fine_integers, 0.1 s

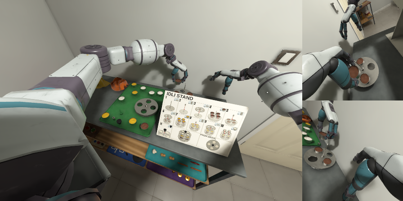R 959 104 193, 11 18 -98, 52 83 21, 119, tips 21 -14 152, 30 130 154, 6 130 154. L 841 372 182, 0 -1 -100, -69 73 0, 46, tips 21 -25 153, 33 -93 155, 9 -91 154. Base. Head 42 43. Camera 160 56 629, 54 49 -69, 67 -74 0
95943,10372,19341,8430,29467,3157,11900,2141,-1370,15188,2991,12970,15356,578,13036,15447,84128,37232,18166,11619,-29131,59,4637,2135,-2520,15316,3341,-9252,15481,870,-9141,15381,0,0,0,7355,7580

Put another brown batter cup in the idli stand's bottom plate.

95947,10348,19411,8428,29464,3174,11900,2125,-1353,15192,2996,12954,15362,572,13023,15453,89309,35707,18566,11676,-29219,54,3179,2241,-4208,15012,3241,-8329,15349,866,-8356,15195,-2,-2,-1,7347,7569
